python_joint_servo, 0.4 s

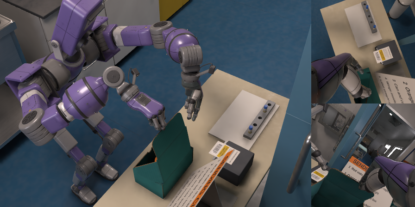R joints 148 36 -80 95 60 -82 60, 646 -111 302, 35 -1 -94, 94 -2 35, 0, tips 13 39 125, 18 49 125, 6 43 72, -10 40 64. L joints 143 18 -82 56 100 -94 145, 669 37 227, 28 -75 -61, 9 -61 79, 30, tips 15 -16 125, 15 -78 125, 6 -44 75, -10 -40 66. Torso joints 267. Base. Camera 1150 -732 1275, -44 52 -73, 80 59 -6
right.servo_j([2.582, 0.627, -1.404, 1.664, 1.044, -1.427, 1.050])
right.gripper.move(0.000)
right.move_thumb(0.013, 0.039, 0.125)
right.move_index(0.018, 0.049, 0.125)
right.move_middle(0.006, 0.043, 0.072)
right.move_ring(-0.010, 0.040, 0.064)
left.servo_j([2.488, 0.321, -1.423, 0.974, 1.740, -1.640, 2.538])
left.gripper.move(0.030)
left.move_thumb(0.015, -0.016, 0.125)
left.move_index(0.015, -0.078, 0.125)
left.move_middle(0.006, -0.044, 0.075)
left.move_ring(-0.010, -0.040, 0.066)
torso.move(0.267)
base.move(0.000, 0.000, 0.000)

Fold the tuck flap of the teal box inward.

right.servo_j([2.416, 0.837, -1.554, 2.335, 0.404, -1.532, 1.534])
right.move_thumb(0.016, 0.051, 0.122)
right.move_index(0.018, 0.042, 0.123)
right.move_middle(0.006, 0.043, 0.070)
right.move_ring(-0.010, 0.041, 0.062)
left.servo_j([2.490, 0.320, -1.423, 0.972, 1.740, -1.641, 2.538])
left.move_middle(0.006, -0.043, 0.075)
